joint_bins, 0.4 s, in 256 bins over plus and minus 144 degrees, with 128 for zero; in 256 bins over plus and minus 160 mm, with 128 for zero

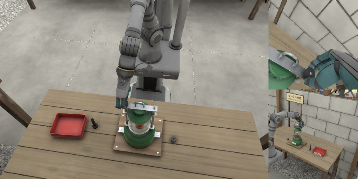R joints 46 12 44 93 -19 42 18, 548 -60 289, 0 0 -100, 97 -23 0, 18, tips 10 23 104, 19 54 105, 4 54 105. Torso joints 475. Base. Camera 908 44 868, -59 -11 -80, -15 99 -2

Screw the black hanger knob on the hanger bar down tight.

117 129 122 126 113 136 156 12 128 128 128 128 128 128 128 128 128 128 128 128 128
